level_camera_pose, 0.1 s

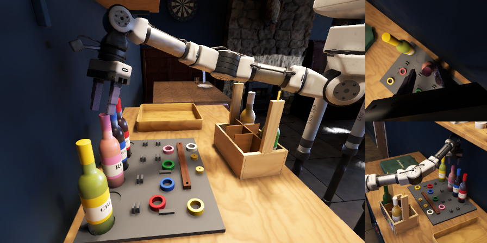R -208 166 459, -20 93 -31, -85 -1 52, 52. Base. Camera 427, 1 40 92, 100 -2 0
R448542365480593469415499552052 B500500500

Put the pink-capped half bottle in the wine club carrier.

R448548365480593468414500552052
